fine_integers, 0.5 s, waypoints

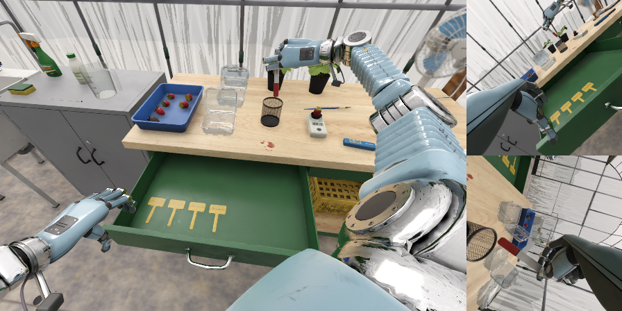R 579 -612 399, 80 -45 -40, 49 87 0, 11, tips 16 74 126, 26 101 127, 7 101 127, -10 65 58, -22 63 51. L 437 47 203, 5 -7 -100, -61 78 -9, 80, tips 16 -41 127, 24 -137 127, 6 -137 127, -11 -138 122, -27 -141 106. Camera 95 -50 670, 56 -42 -72, -60 -80 0
57925,-61164,39936,5068,19284,-3292,1086,1628,7364,12598,2620,10085,12719,721,10116,12710,-1010,6476,5776,-2159,6283,5102,43743,4704,20324,-10129,29409,-1296,7982,1633,-4055,12734,2445,-13689,12726,609,-13685,12729,-1143,-13798,12243,-2750,-14071,10609

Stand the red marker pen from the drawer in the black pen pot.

59233,-62320,39375,5068,19075,-3430,0,1793,8681,12088,2446,9234,12502,667,9330,12446,-1057,6533,5760,-2123,6187,5133,43715,4721,20328,-10122,29424,-1306,7942,1622,-4103,12750,2432,-13630,12736,606,-13708,12729,-1142,-13820,12241,-2762,-14132,10575
